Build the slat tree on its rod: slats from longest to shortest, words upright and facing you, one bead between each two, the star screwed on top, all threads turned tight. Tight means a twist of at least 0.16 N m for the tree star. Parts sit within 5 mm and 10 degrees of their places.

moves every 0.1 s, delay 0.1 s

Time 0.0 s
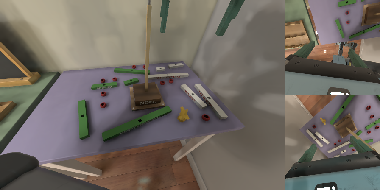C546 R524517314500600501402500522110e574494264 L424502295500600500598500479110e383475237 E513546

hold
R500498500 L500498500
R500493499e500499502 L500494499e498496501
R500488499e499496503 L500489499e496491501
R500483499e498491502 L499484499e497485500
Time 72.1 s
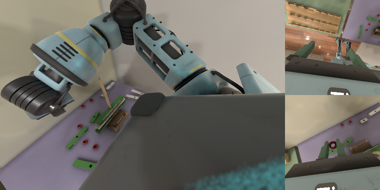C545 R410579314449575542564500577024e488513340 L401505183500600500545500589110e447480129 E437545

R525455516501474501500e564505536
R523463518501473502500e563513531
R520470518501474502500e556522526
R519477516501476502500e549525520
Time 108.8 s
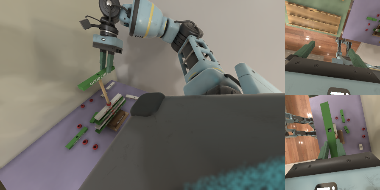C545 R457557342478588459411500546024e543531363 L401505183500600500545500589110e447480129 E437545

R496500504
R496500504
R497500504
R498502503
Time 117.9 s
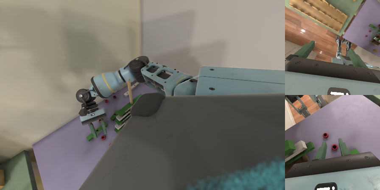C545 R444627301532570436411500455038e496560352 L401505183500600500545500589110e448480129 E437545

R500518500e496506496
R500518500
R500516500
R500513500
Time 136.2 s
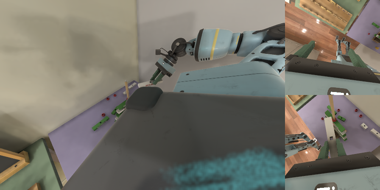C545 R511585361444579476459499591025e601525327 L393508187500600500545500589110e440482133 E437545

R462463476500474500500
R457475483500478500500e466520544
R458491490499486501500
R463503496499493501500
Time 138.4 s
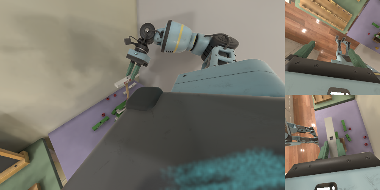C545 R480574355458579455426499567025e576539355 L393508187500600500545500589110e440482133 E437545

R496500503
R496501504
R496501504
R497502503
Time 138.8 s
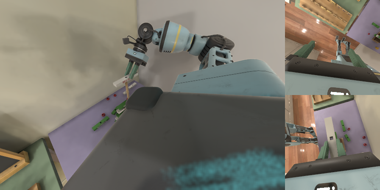C545 R478574356458579455426499567025e574541356 L393508187500600500545500589110e440482133 E437545

R498503502
R499505501
R500505500
R500505500
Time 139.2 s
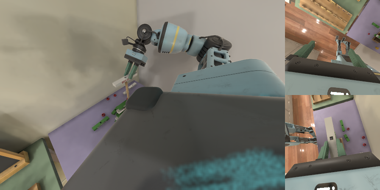C545 R477576357458579455426499567025e572541357 L393508187500600500545500589110e440482133 E437545

R500506500
R500506500
R500505500
R500505500
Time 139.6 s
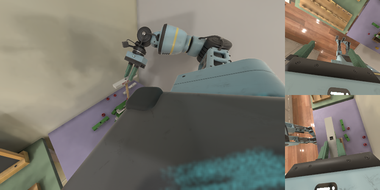C545 R477578357458579455426499567025e573541356 L393508187500600500545500589110e440482133 E437545

R500506500
R500506500
R500505500
hold
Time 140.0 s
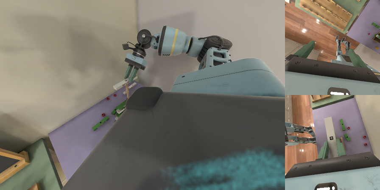C545 R477581357458579455426499567025e573541356 L393508187500600500545500589110e440482133 E437545

hold
hold
R500508500
R500517500
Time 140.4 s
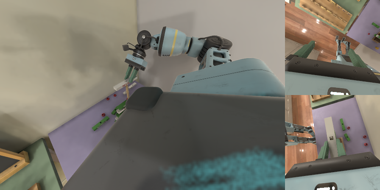C545 R477581357458579455426499567025e573541356 L393508187500600500545500589110e440482133 E437545

R500527500
R500534500
R500536500
R500534500
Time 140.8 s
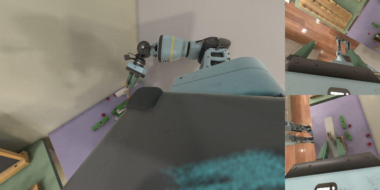C545 R477594357458579455426499567025e573542356 L393508187500600500545500589110e440482133 E437545

R501531500
R501526500
R500521500
R500516500
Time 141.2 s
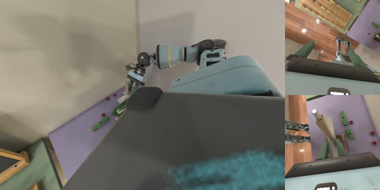C545 R478607357458579455426499567025e571543357 L393508187500600500545500589110e440482133 E437545

R500510500
R500506500
R500503500
hold
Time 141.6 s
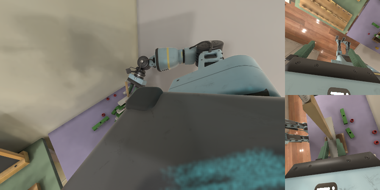C545 R477611357458579455426499567025e570545358 L393508187500600500545500589110e440482133 E437545

hold
R500501500500500500513
hold
hold
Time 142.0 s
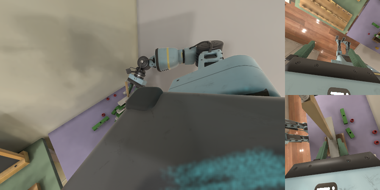C545 R478611357458579455426499567038e570545358 L393508187500600500545500589110e440482133 E437545

hold
R503495504
R509486512
R512481521500502500500
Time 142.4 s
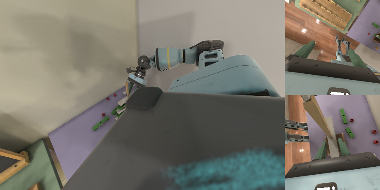C545 R479610358458579455426499567038e570544358 L393508187500600500545500589110e440482133 E437545

R509481528500505500500
R498490530500509500500
R484503530500513500500
R470517530500518500500
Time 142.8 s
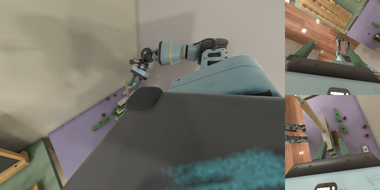C545 R480604370454579459433499574038e572542357 L393508187500600501545500589110e440482133 E437545

R459526531500523500500
R454532532500527500500
R452533533500528500500
R452533533501527500500e463526508
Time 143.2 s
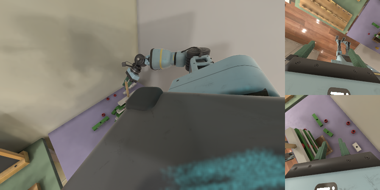C545 R462616384443579477463500593038e562552361 L393508187500600500545500589110e440482133 E437545

R453533533501525500500
R454532532501521500500
R458534529501516500500
R465532524501511500500
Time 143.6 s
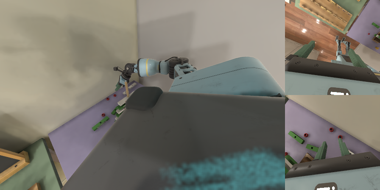C545 R442630398439579497495500600038e544565364 L393508187500600500545500589110e440482133 E437545

R477532516501507500500
R487528509501505500500
R494521504
R498513501
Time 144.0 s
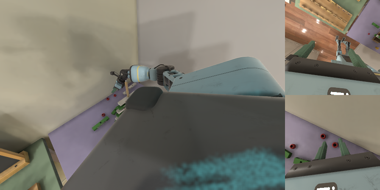C545 R433643404439579504505499600038e528574362 L393508187500600500545500589110e440482133 E437545

R500506501
hold
hold
hold
R499507500
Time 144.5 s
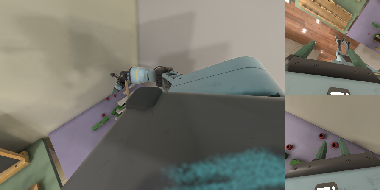C545 R433645404439579504505499600038e527576361 L393508187500600500545500589110e440482133 E437545

R499514500
R499518500
R500518501
R500516500
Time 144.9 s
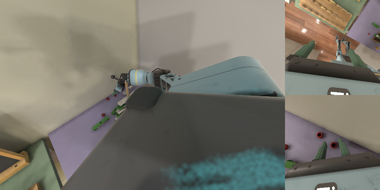C545 R433651405439579504505499600038e524579359 L393508187500600500545500589110e440482133 E437545

R500512500
R500508500
R500505500
R500503500
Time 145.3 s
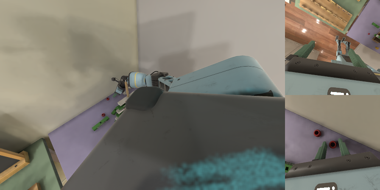C545 R433656405439579504505498600038e522582358 L393508187500600500545500589110e440482133 E437545

R500501500500500500474
hold
hold
hold
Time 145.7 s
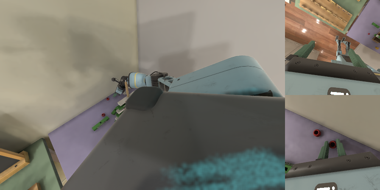C545 R433656405439579504505498600024e521582358 L393508187500600500545500589110e440482133 E437545

R500498500
R501486499
R501471498500499500500
R504456494500496500500
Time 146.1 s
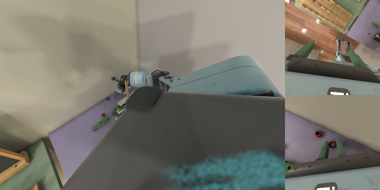C545 R433652404439579505505498600024e523581358 L393508187500600500545500589110e440482133 E437545

R507446487500492500500
R511442478499487500500
R514444470499482500500
R518447465500478500500
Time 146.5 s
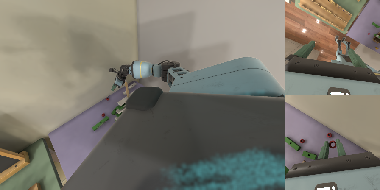C545 R436629397439579496491498600024e534570363 L393508187500600500545500589110e440482133 E437545

R520449462500475500500
R520450460499473500500
R520449460499473500500
R521449460499474500500
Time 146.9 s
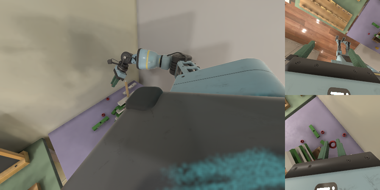C545 R445607381445579474456498590024e545561364 L393508187500600500545500589110e440482133 E437545

R522450461499475500500
R522450462499477500500e505485501
R521450463499480500500e506485500
R522455464500484500500
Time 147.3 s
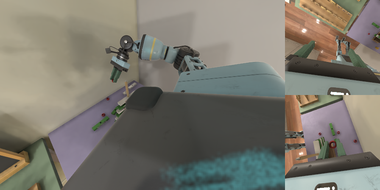C545 R454585364457579457428499570024e550554364 L393508187500600500545500589110e440482133 E437545

R523462467500487500500
R525479473499491499500
R526493480499494500500
R521503487499496500500
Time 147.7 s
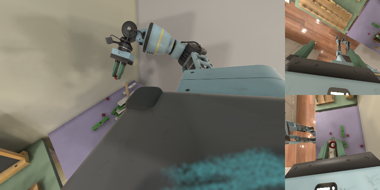C545 R465573352465579450418499557024e555549363 L393508187500600500545500589110e440482133 E437545

R514506493
R506505497
hold
hold
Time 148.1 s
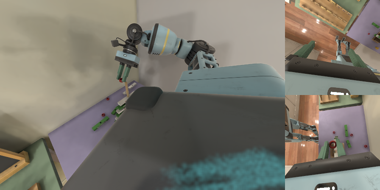C545 R470574349466579449416500555024e562547361 L393508187500600500545500589110e440482133 E437545

R500500501
hold
R502500502
R503501503
R504501504
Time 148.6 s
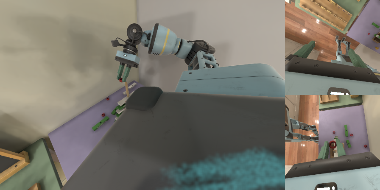C545 R470574349466579449416500555024e562547361 L393508187500600500545500589110e440482133 E437545

R504501504
R503500504
R503500504
R504500504
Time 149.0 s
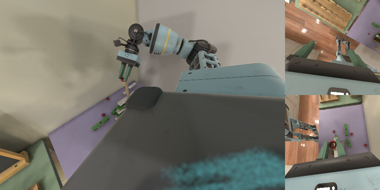C545 R471575351466579449416500555024e564547361 L393508187500600500545500589110e440482133 E437545

R504500504
R504500504
R503501504
R502503503
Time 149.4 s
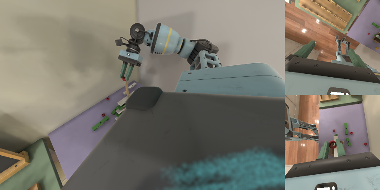C545 R473575353466579449417500555024e565546360 L393508187500600500545500589110e440482133 E437545

R501504502
R501505501
R500505500
R500505500
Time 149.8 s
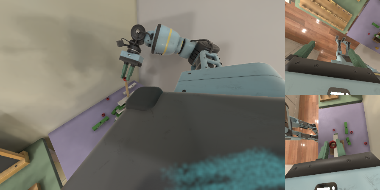C545 R474576354466579449417500555024e566546360 L393508187500600500545500589110e440482133 E437545

R500506500
R500506500
R500505500
R500505500
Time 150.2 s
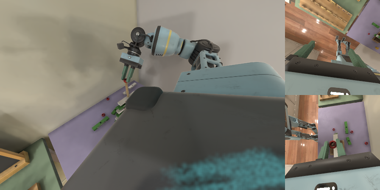C545 R474579354466579449416500555024e566546360 L393508187500600500545500589110e440482133 E437545

R501506500
R501507500
R500505500
hold
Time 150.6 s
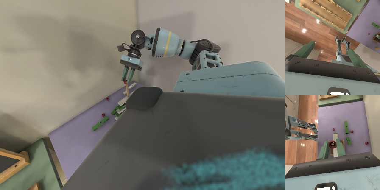C545 R474581353466579449416499555024e566546360 L393508187500600500545500589110e440482133 E437545

R501501500
hold
hold
R500507500
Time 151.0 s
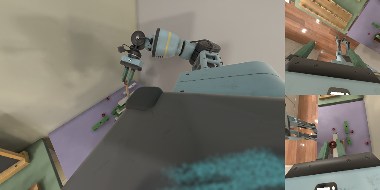C545 R474582353466579449416499555024e566546360 L393508187500600500545500589110e440482133 E437545

R500515500
R501524500
R501530501
R500532501
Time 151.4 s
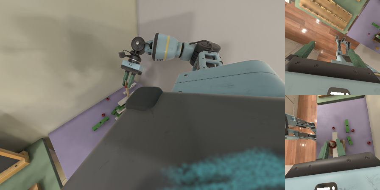C545 R474590353466579449416500555024e567546360 L393508187500600500545500589110e440482133 E437545

R500531500
R500527500
R500523500
R500518500
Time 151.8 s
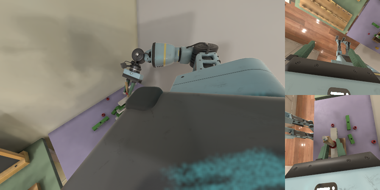C545 R474602353466579449416500555024e566548360 L393508187500600500545500589110e440482133 E437545

R500514500
R500509500
R500505500
hold
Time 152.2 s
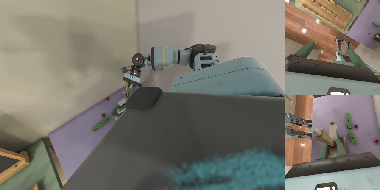C545 R474608353466579449416500555024e565549360 L393508187500600500545500589110e440482133 E437545

R500501500
hold
hold
R500501500500500500514
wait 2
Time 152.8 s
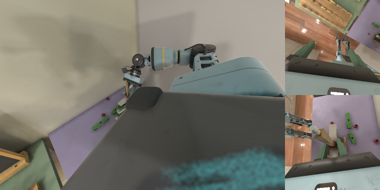C545 R474608353466579449416499555037e565549360 L393508187500600500545500589110e440482133 E437545

hold
R504495505
R511488514
R518482518
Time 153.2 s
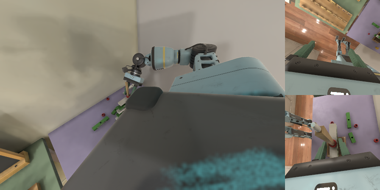C545 R476607355466579449416499555038e566548360 L393508187500600500545500589110e440482133 E437545

R522479514
R523481499
R523487479e524485486
R524492462e529484481
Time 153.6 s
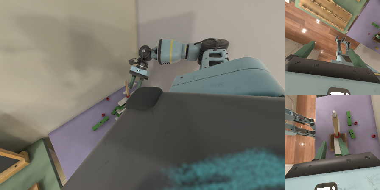C545 R485599357466579449416499555038e572543357 L393508187500600500545500589110e440482133 E437545

R526495452
R525498451
R521499457
R516500468
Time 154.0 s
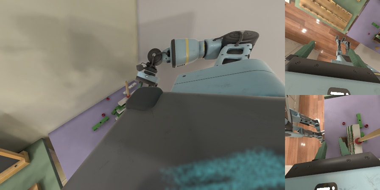C545 R496596338466579449417499555038e585534347 L393508187500600501545500589110e440482133 E437545

R511500478
R506500488
hold
R500500499
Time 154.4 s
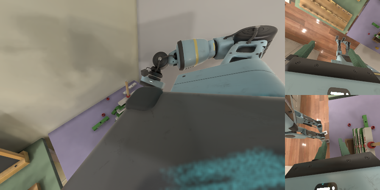C545 R500596329466579449416499555038e591530341 L393508187500600500545500589110e440482133 E437545

R500500500
hold
B500500495
B500500482
B500499464
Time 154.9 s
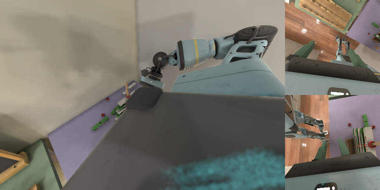C545 R500596329466579449416499555038e590530342 L393508187500600501545500589110e440482133 E437545

B500499450
B500499442
B500499442
B500500449
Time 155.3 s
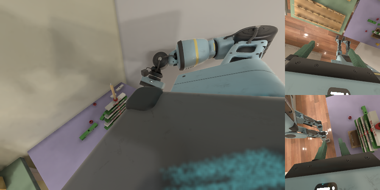C545 R500596329466579449416499555038e588530343 L393508187500600500545500589110e442482131 E437545

B499500463
B499500481
hold
hold
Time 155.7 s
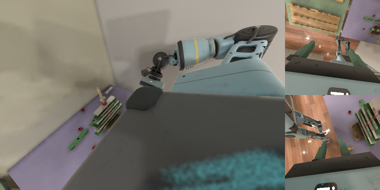C545 R500596329466579449416499555038e590530341 L393508187500600500545500589110e440482133 E437545

hold
hold
hold
R492500488495499501500
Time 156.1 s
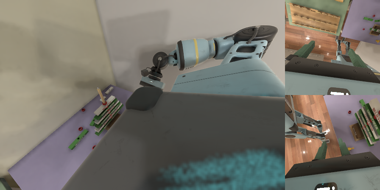C545 R500596329466579449416499555038e591530341 L393508187500600500545500589110e440482133 E437545

R481500474489497502500
R470500461483495503500
R463499452479494505500
R461498447478494506500
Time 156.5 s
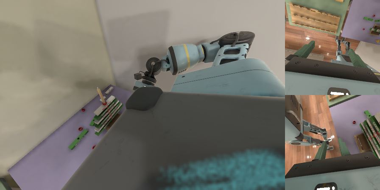C545 R490596316466566433414506550038e584535348 L393508187500600500545500589110e440482133 E437545

R460497446479494506500
R460497447480494506500
R459497448481494506500
R459497449483496506500
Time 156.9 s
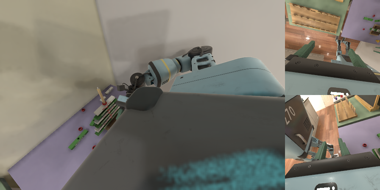C545 R473595293469539413408513538038e564551360 L393508187500600500545500589110e440482133 E437545

R460496451485498506500e443539505
R462497456489500504500
R464498461493502502500
R467500467495505499500
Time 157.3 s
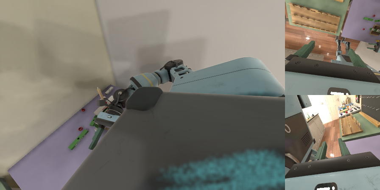C545 R456594272470519407406514533038e540568363 L393508187500600500545500589110e440482133 E437545

R470502473497509496500
R472505478499512493500
R474507482499514490500
R475510487499517487500
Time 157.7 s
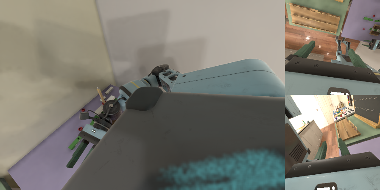C545 R443595260459518411413522544038e524574361 L393508187500600500545500589110e440482133 E437545

R476514491498520485500
R477517496498523484500e454458495
R477522501498526482500e455466490
R478527506498528481500e459480485
